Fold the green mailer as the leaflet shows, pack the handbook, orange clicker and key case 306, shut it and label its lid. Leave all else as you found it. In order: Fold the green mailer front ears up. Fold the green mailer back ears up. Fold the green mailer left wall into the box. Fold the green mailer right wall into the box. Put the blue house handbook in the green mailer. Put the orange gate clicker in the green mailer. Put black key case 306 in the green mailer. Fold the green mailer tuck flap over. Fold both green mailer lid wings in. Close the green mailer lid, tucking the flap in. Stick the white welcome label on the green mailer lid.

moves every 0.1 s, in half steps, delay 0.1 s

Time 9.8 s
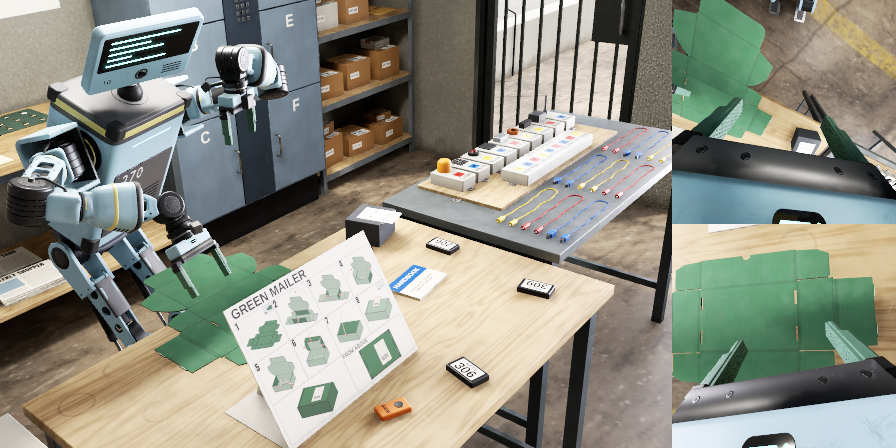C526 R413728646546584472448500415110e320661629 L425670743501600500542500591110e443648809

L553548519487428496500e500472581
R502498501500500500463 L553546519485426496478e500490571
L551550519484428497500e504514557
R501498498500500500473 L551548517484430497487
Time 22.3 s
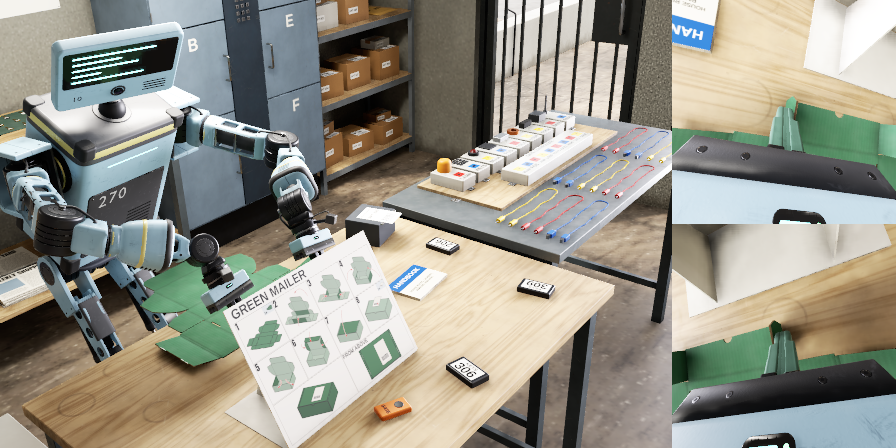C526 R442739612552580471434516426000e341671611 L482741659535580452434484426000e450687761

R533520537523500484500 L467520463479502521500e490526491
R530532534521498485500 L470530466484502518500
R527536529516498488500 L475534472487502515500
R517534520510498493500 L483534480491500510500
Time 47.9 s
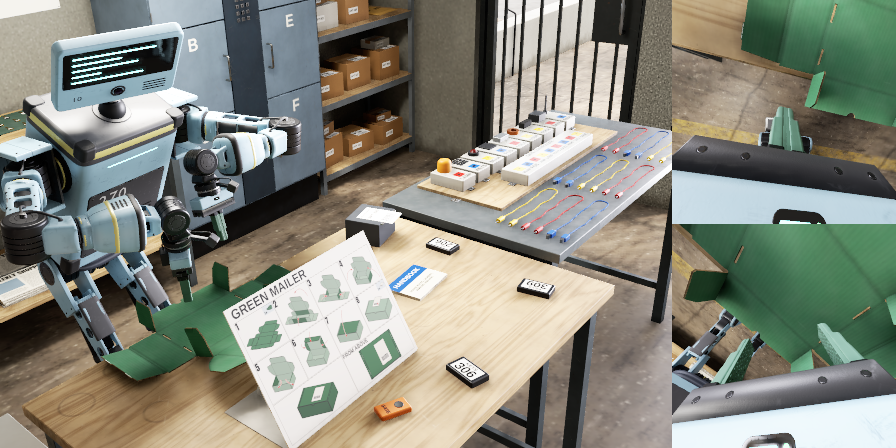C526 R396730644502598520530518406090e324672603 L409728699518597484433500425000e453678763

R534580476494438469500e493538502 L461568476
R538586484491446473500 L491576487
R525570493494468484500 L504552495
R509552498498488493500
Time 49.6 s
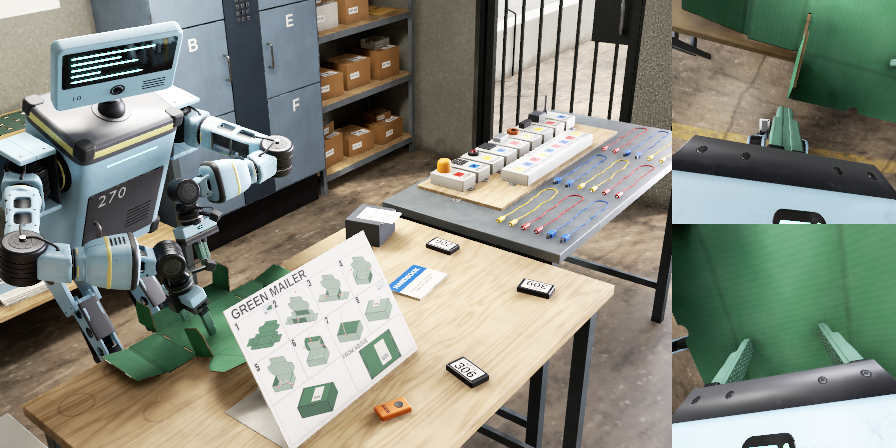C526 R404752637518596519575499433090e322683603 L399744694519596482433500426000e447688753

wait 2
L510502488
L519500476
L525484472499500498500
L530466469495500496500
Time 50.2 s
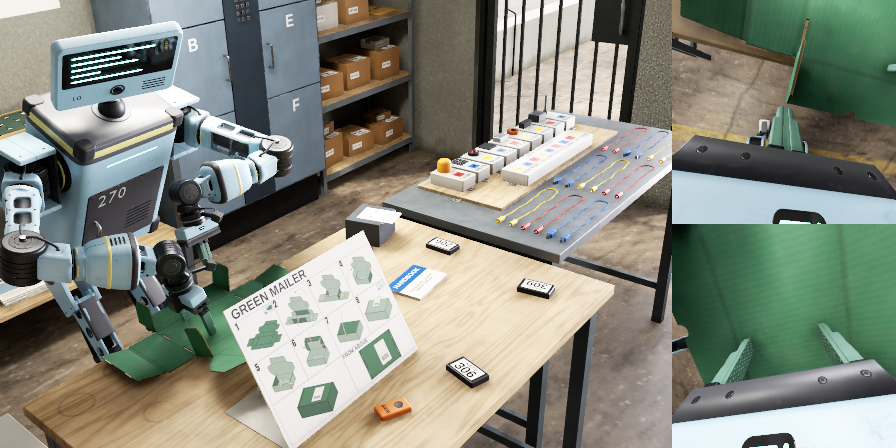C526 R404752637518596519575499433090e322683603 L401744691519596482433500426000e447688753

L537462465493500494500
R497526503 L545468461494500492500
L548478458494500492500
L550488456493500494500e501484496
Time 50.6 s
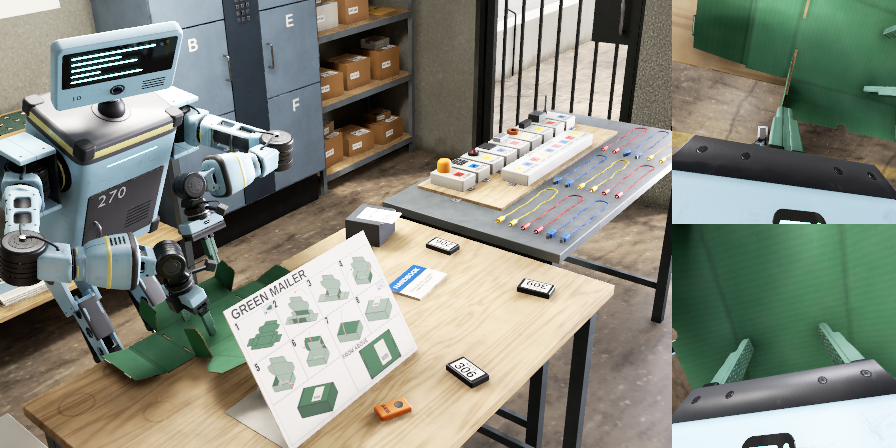C526 R404751637519596519574499433091e322683603 L408736685523595479433500426000e448683752

L551500454491500493500e501488496
L551510454492500491500
L550518456494500492500
L550518456494500492500
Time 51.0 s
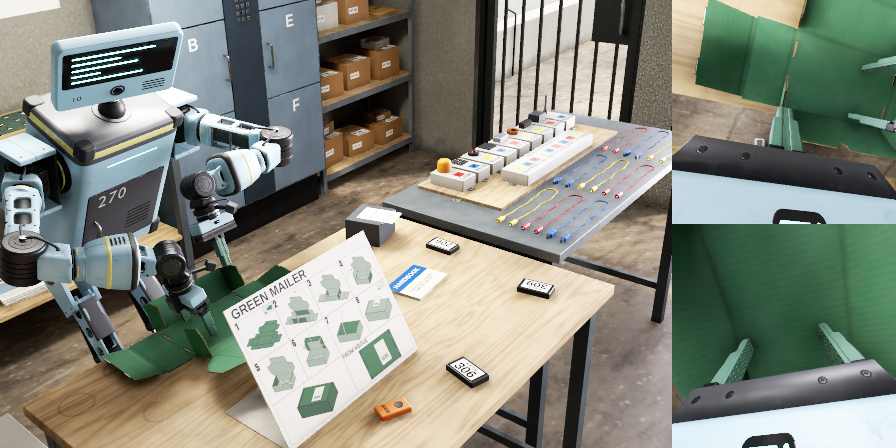C526 R404752637519596519574499433091e322684603 L417734676528592474433500426000e448680752

L553490455489500487500
L556458450485500481500
L568452438481500480500
L576472432482500482500e495484488
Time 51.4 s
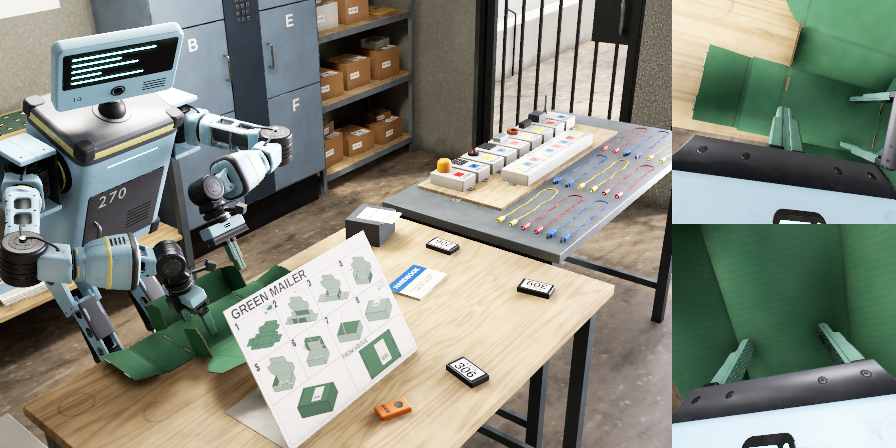C526 R404752637519596519574499433091e322684603 L428730666537587467433500426000e448678750

L581486430484500483500e492490483
L581490430484500483500e491498481
L580500431489500488500e487506473
L576510432492500491500e482510468
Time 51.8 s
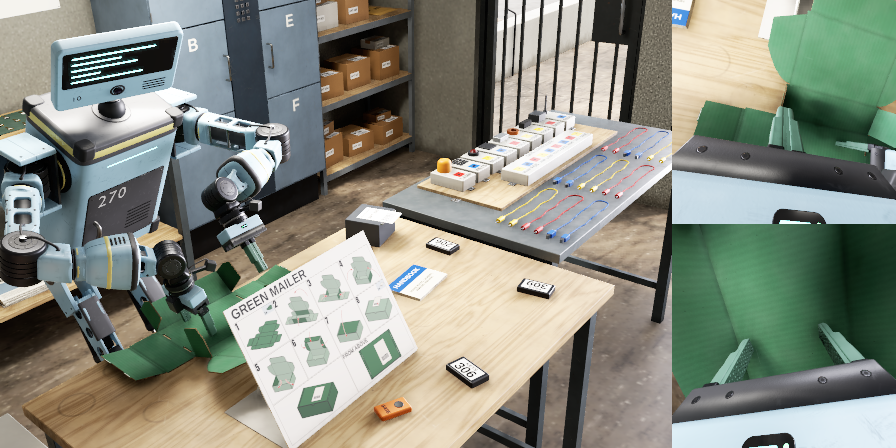C526 R404752637519596519574499433091e322684603 L445726651548577457433500426000e446676746

L556544450
L534570468
L515552485
L506520495
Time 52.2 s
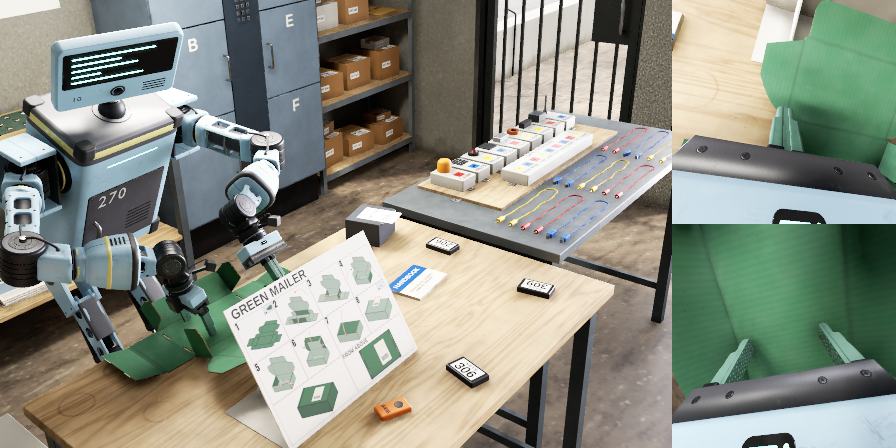C526 R404752637519596519574499433091e322684603 L457733640550573454433500426000e442681740

hold
hold
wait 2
L501504498
L500506500
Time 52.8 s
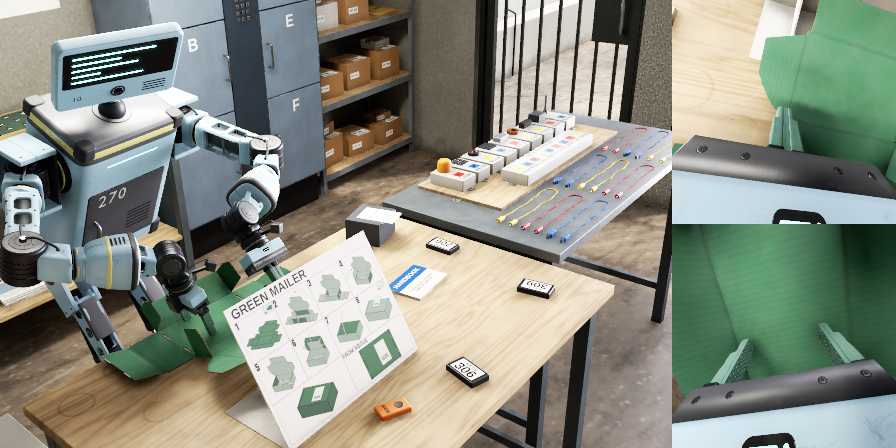C526 R404752637519596519574499433091e322684603 L458736640551573454433500426000e442683740

hold
L501502498
hold
L501502496
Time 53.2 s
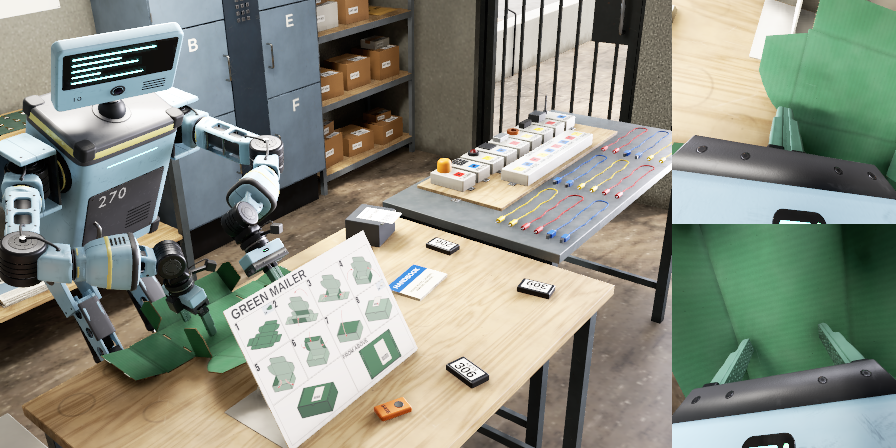C526 R404752637519596519574499433091e322684603 L457736640550573454433500426000e442683740

L501510496500502500500
L496516499500504500500
L485506510
L473492521
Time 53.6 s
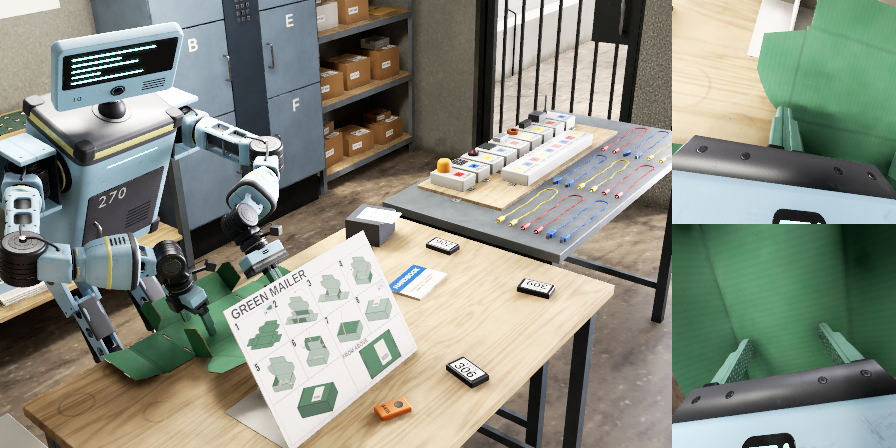C526 R404752637519596519574499433091e322684603 L457738640550573453432500427000e442684740

L466492530
L465496534
L463500533
L463504533e510494517
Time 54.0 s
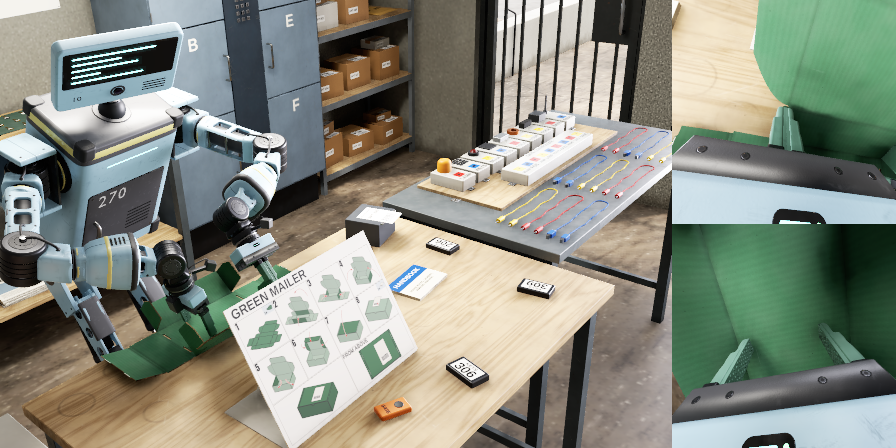C526 R404752637519596519574499433091e322684603 L450734646550572453432500427000e444683744

L463508535
L465516536
L463524533
L469528529
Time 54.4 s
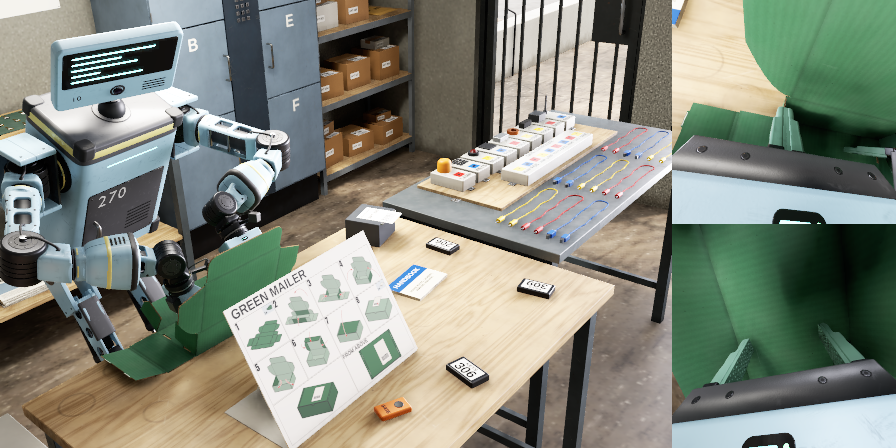C526 R404752637519596519574499433091e322684603 L442734653550572452431500427000e446682748

L482528518
L493524509
L493530509
L491536508
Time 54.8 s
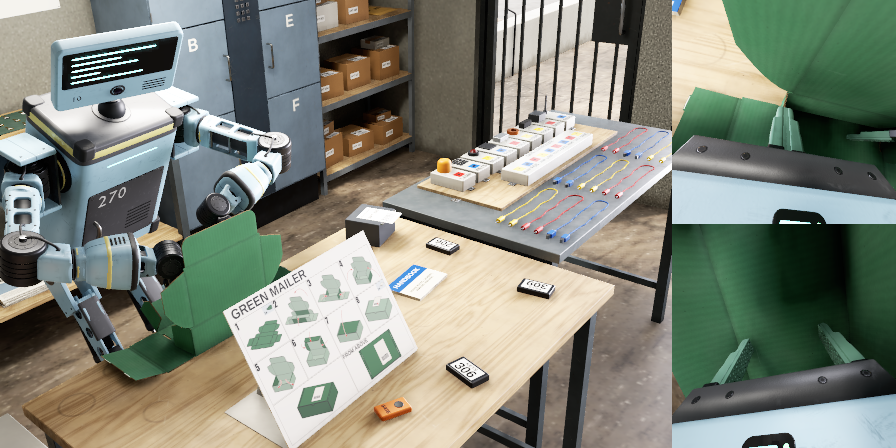C526 R404752637519596519574499433091e322684603 L438736656551571452432499427000e447684750

hold
hold
R501484502
R505442504
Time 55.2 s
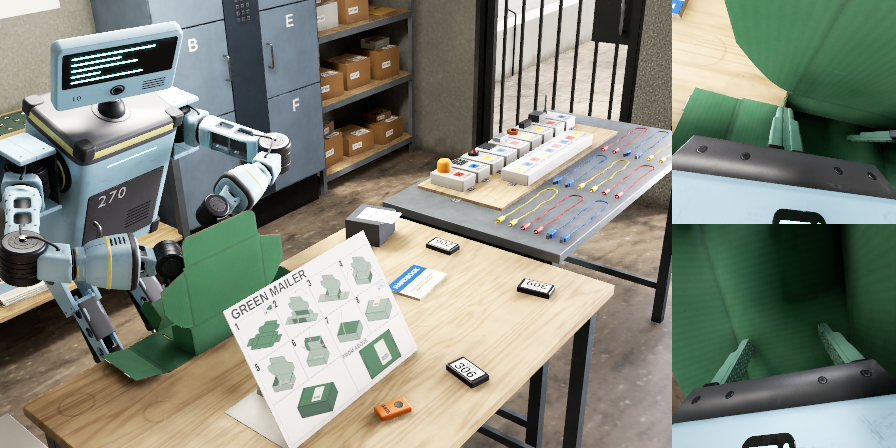C526 R404752637519596519574499433091e322684603 L438736656552570451432499427000e447685750

R510404501500502500500e502452494
R503402497499504502500e500446494
R475416493494502507500
R443438488488500513500
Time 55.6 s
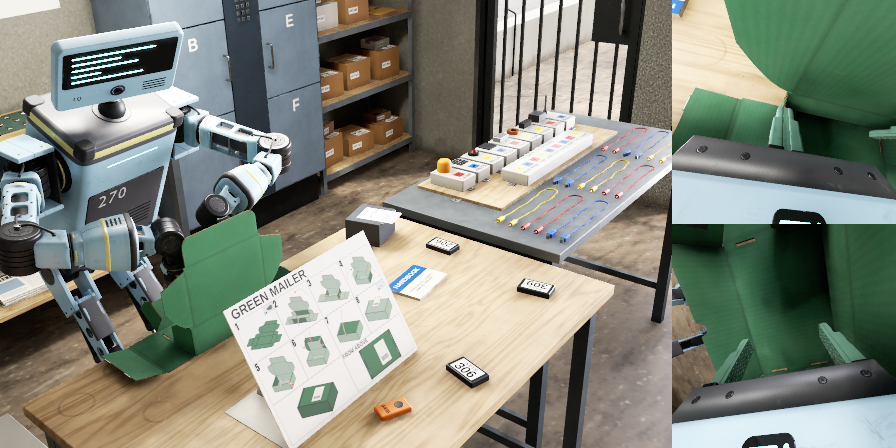C526 R405735637518597518573500432093e322675602 L438736656552570451432499427000e447685750

R419462485483500516500
R407486484482500520500
R415510486484500518500
R433530487487500515497
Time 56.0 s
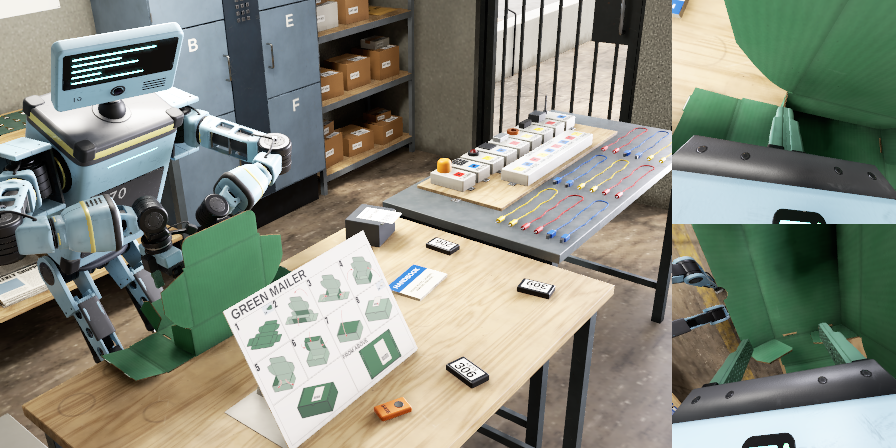C526 R388726635507600507573499432093e313668600 L438736656552570451432499427000e447685750

R468540487491500508500
R501538484497500503497
R523520478
R534502470500500500495
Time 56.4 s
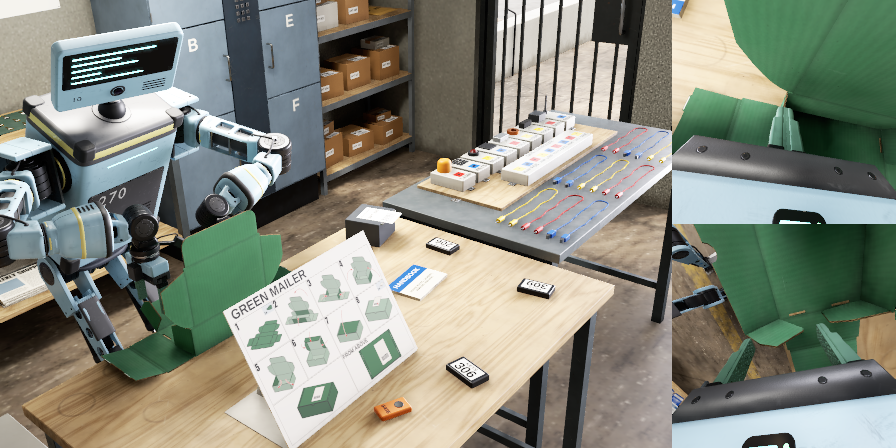C526 R380733632501600500573500432087e310671599 L438736656552570451432499427000e447685750

R537498465500500500500e522492504
R538508463500500500494
R538516463
R534522468498500499494
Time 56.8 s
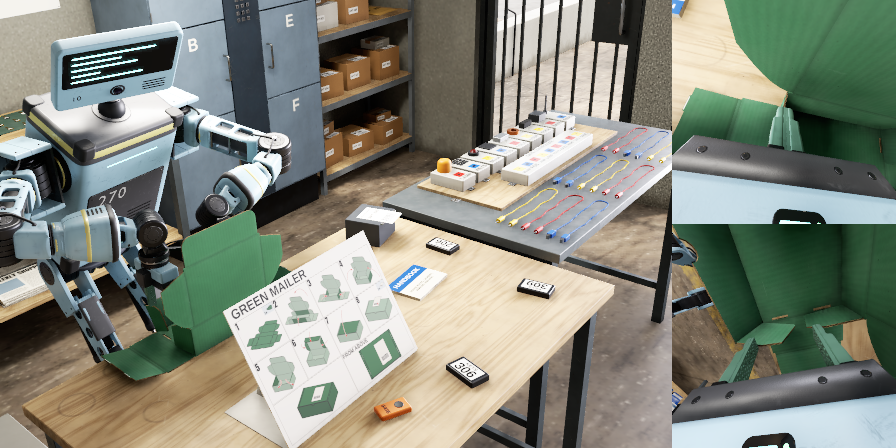C526 R387733625500600501573501432077e314670600 L438736656552570451432499427000e446685750

R521524479
R509524490499500498495
R501526496
R498530499
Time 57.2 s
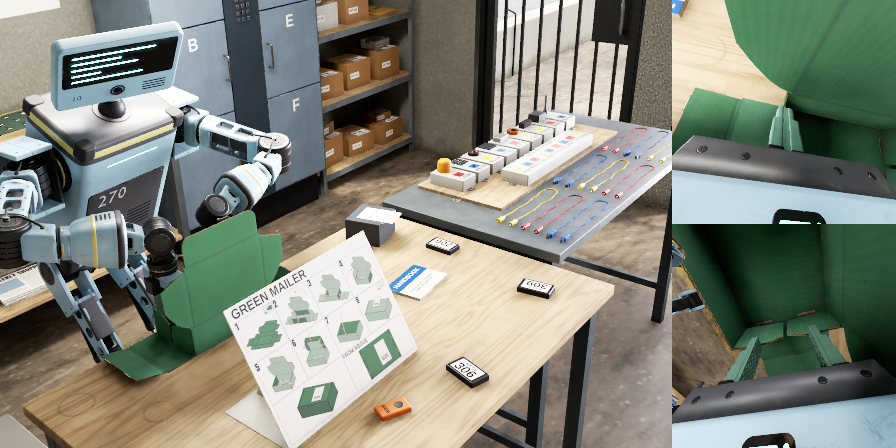C526 R392735621500600500573499432066e317671601 L438736656552570451432499427000e447685750

R498530499501500502500
hold
hold
L496498513
L503464526509502511500e517466521
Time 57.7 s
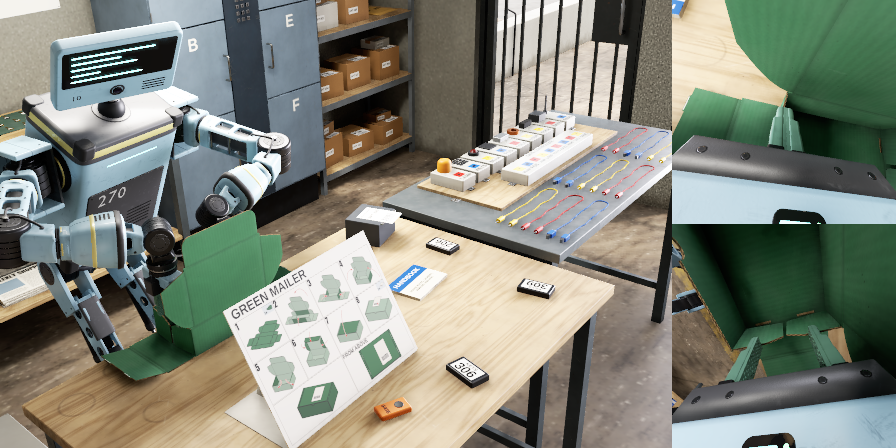C526 R392735621501600499573499432066e317672601 L438736657552570451432499427000e446685750

R498530499 L524454553504500509500e529462558
L538476584503500511500e535476595
L549504597502500515500e531492617
L556520593502502515500e521500621
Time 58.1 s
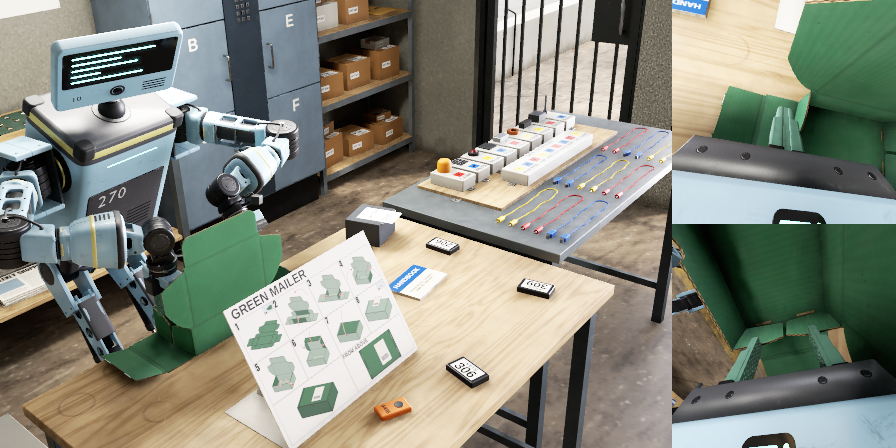C526 R392735621501600499573499432066e317672601 L443729671546575453431496427000e452679762

L564536581501502513500e510506609
L567552571501500513500e501512596
L566564561501500513500e496516580
L558570550501500511500e493518560
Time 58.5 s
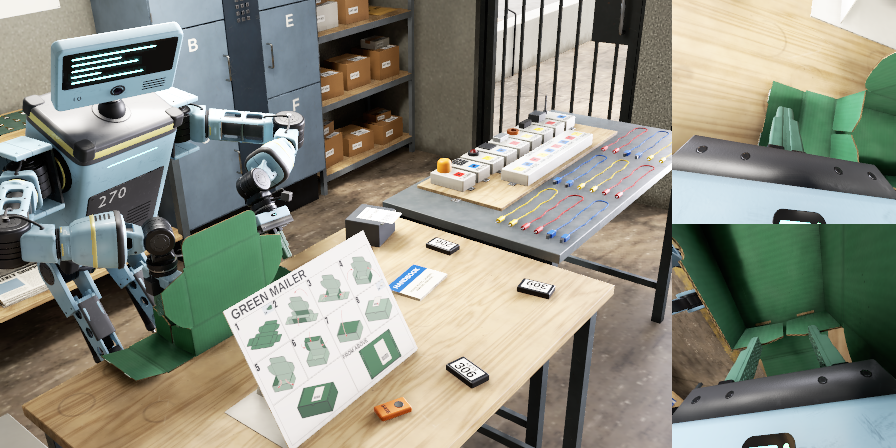C526 R392735621501600499573499432066e317672601 L456738689538580453432490428000e455680786

L534570526500500506500
L511562505499500504500
L501540496
hold
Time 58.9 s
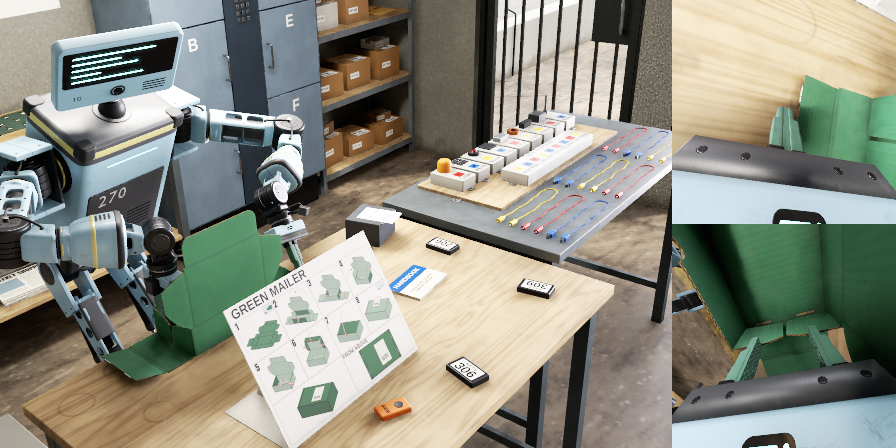C526 R392735621501600499573499432066e317672601 L462751694534581452432486428000e453686794

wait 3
L501504496
hold
L501502496
hold
L503502497
hold
L501504496499500502500
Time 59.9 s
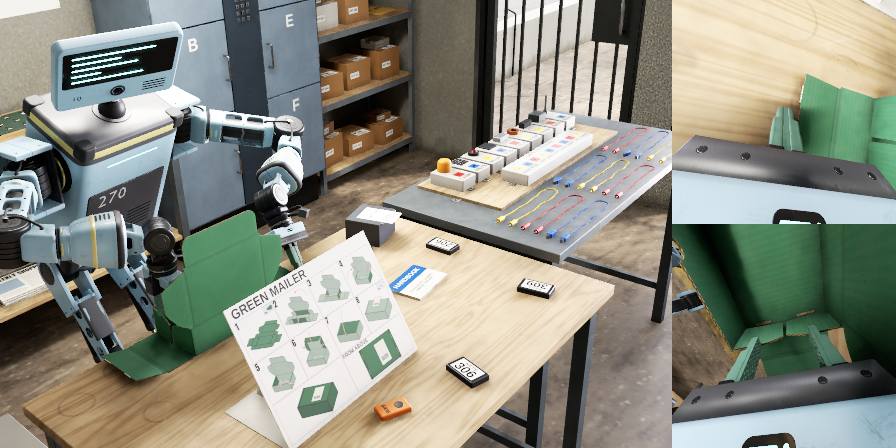C526 R392735621501600499573499432066e317672601 L462751694534581452432486428000e453686793

L492508491493500509500
L487510488487500515514
L493508490485500516500
L498498491485500516528
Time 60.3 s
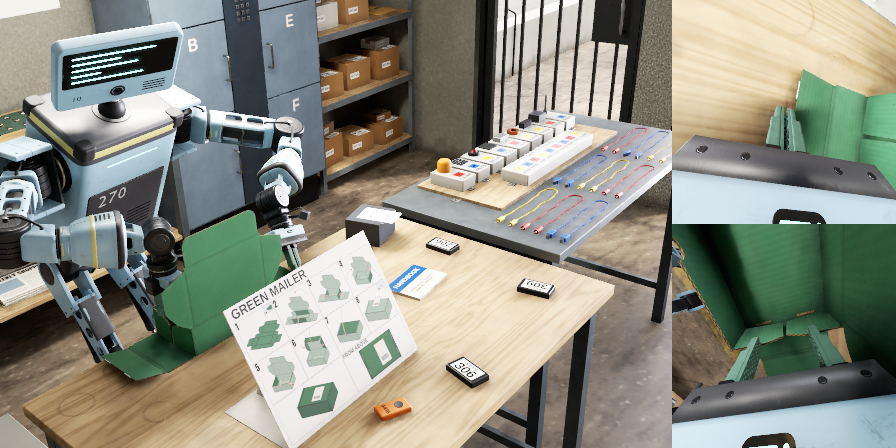C526 R392735621501600499573499432066e317672601 L460753693528580448434477429008e453688795

L492486485487502515500e501490511
L481476478490504514526
L479470473492504514500
L475472470493502510523
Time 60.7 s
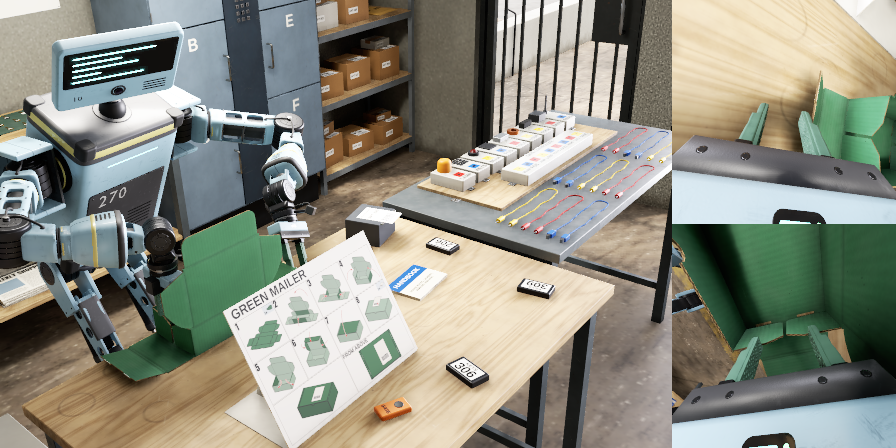C526 R392735621501600499573499431065e317672601 L459748692519578440436464432050e453686799

L480468469500500500500
L476474466509500490508
L479494465518500482500
L484520470523500479505
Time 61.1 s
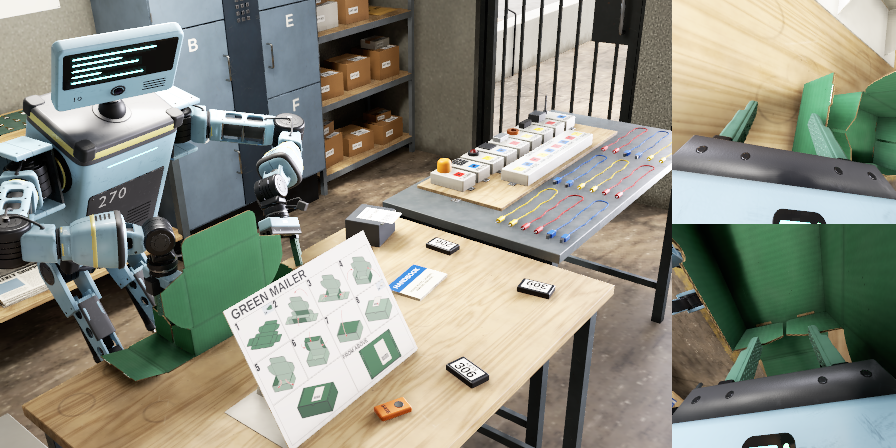C526 R392735621501600499573499431065e317672601 L454742686521579442435467432072e454685794

L498540487523498478500e500504442
L512548503522498473500e498508456
L515550513523498471500e496512462
L511546513524500474500
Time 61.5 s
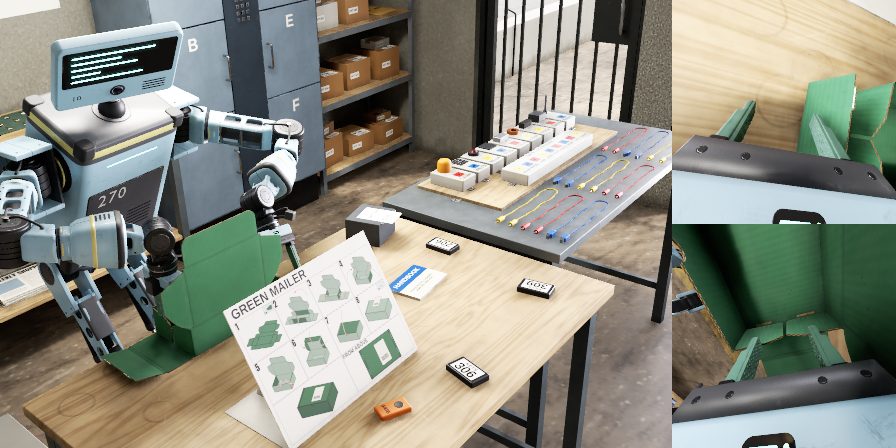C526 R392735621501600499573499431065e317672601 L454749685536582455432490428076e454685782

L506532508517500484500
hold
hold
hold
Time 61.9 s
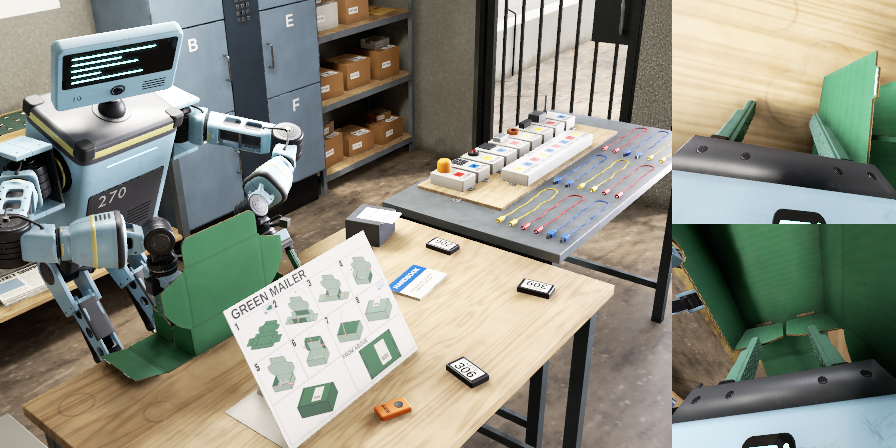C526 R392735621501600499573499431065e317672601 L455753687544581462432502427076e453687778

L497494489496500507500
L492478483489500516503
L487464473486502521503
L481458465482502526500
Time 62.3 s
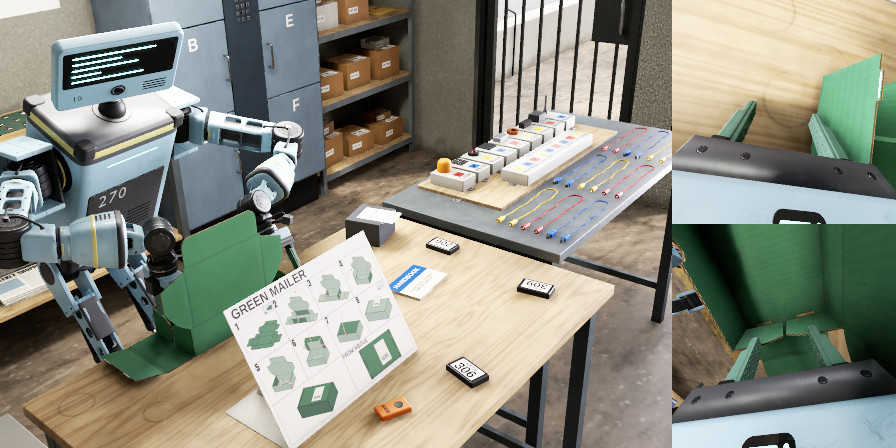C526 R392735621501600499573499431065e317672601 L455750686538582458432494427076e454687780

L474462459479502529500
L472470459482504528493e502492507
L472480459486504525500e502494494
L474480459488504521497e500496485
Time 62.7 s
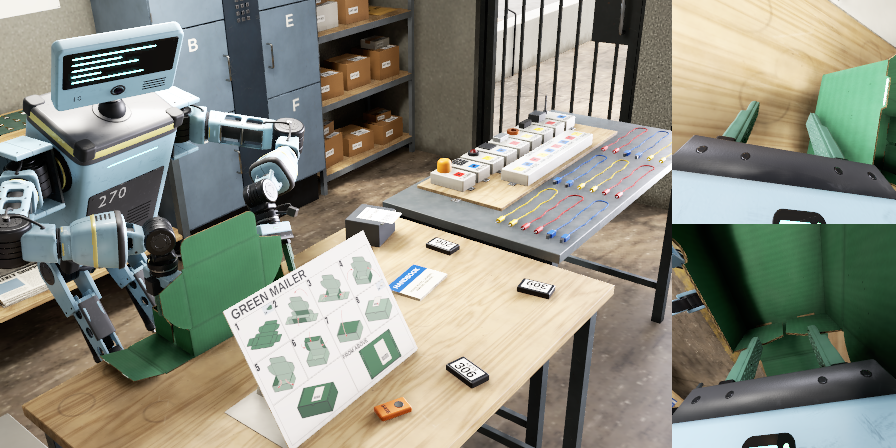C526 R392735621501600499573499431065e318672601 L450743679521582447434471430068e454684782

L473482457490504522500
L477482458490504522495
L482476468490504520500
L490474478489502516500
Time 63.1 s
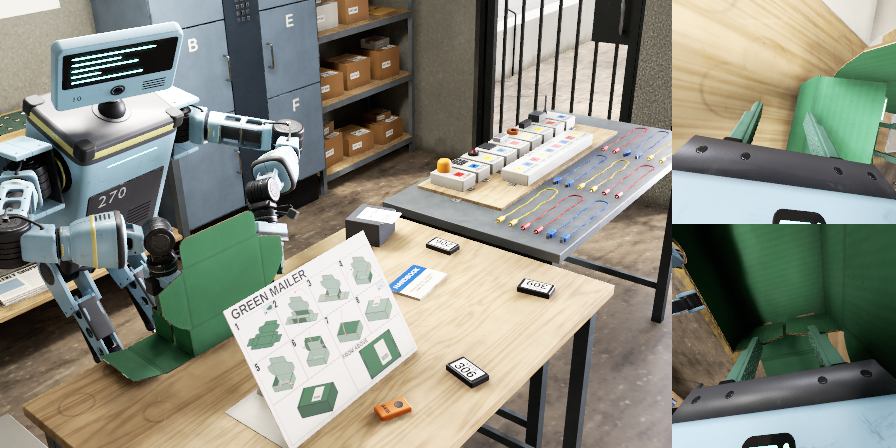C526 R392735620501600499573499431065e317672601 L444738671506580440438456435058e454684779

L486484475492502512500
L478504467498502508496
L468508458503500497500
L463506454508496486492
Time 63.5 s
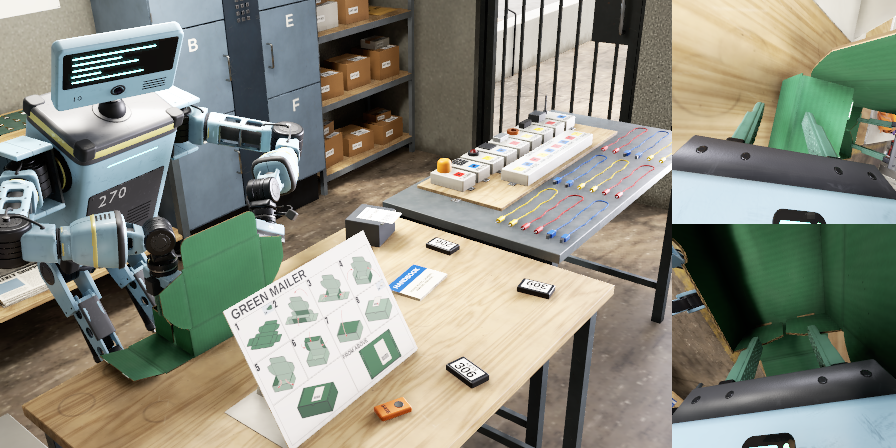C526 R392735621501600499573499431065e317672601 L440736666499578437441449438054e454685776

L463504454514496479500e488484419
L464506458518496474495
L472508467522498473500
L481512478526498474500
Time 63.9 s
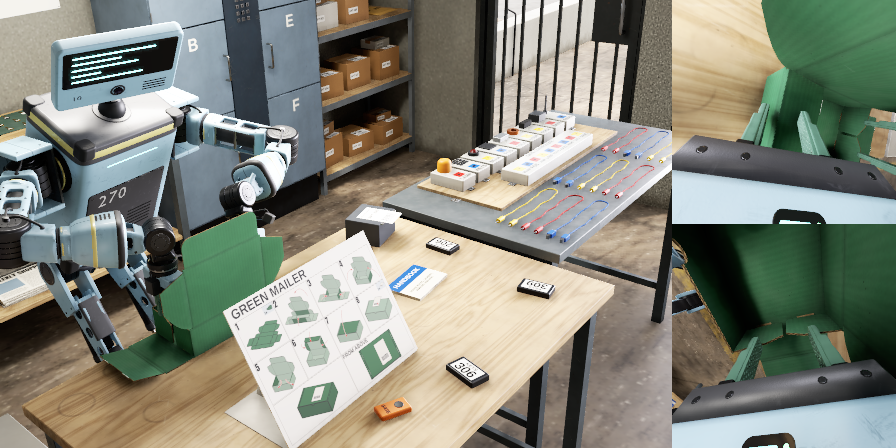C526 R392735621501600499573498431065e317672601 L432736657514583445435466432041e451683761

L489520487528500477497
R496530501503500503507 L491532489524502480493
R496526501 L492548491520502487500
R496522501503500503513 L493562494516504494494
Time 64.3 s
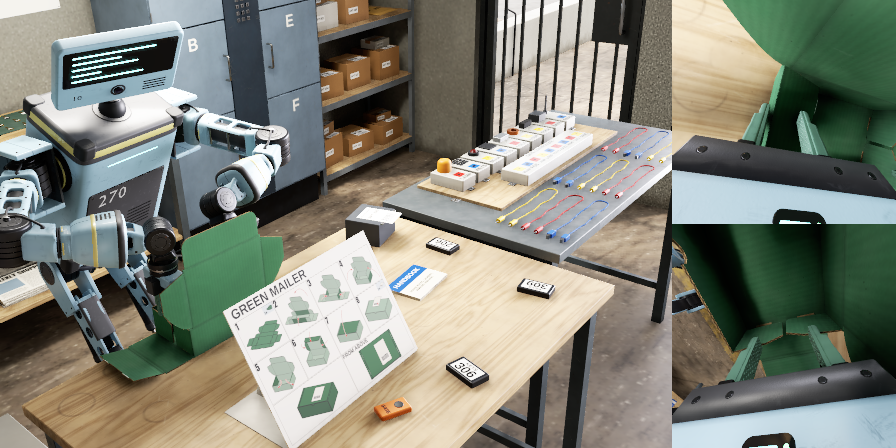C526 R393735621501600499573499431069e318672601 L432738657531587463433493426039e446678747

R496520499 L497568497513504499500e487522482
R496518499 L499564498507502504496
L499544498
L500524500499500502485
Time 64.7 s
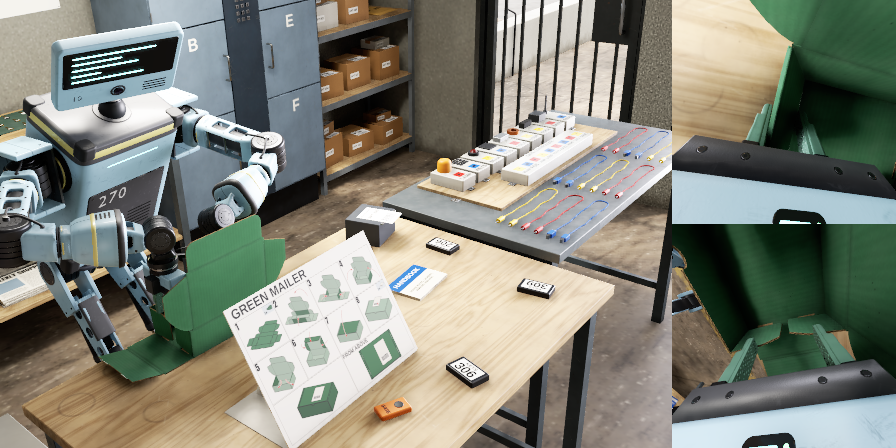C526 R392735621500600499573499431078e318671601 L431749657532590470431500427034e443681742

L505514506
L507512506500500500490
L509512511500500500490
L511512512500500500490
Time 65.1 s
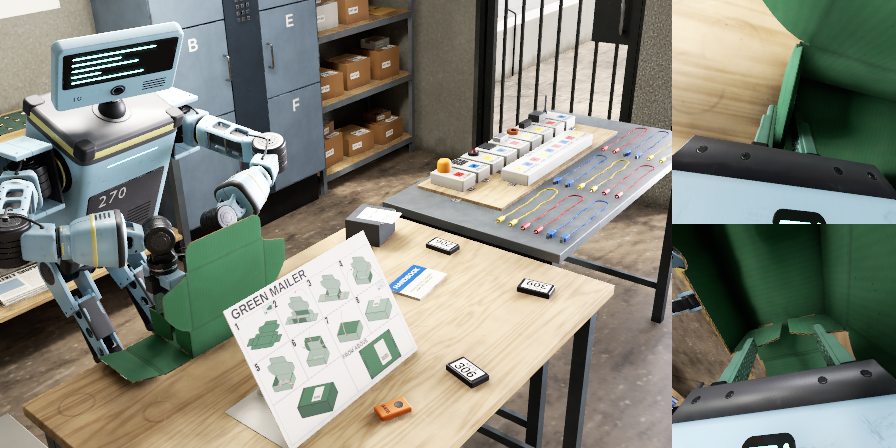C526 R392735620500600500572499431078e317671601 L432749658532590469431500427019e444682743

L511512512502498501491
L510510509502498499492
L507510506501500498493
L507508506501500498494
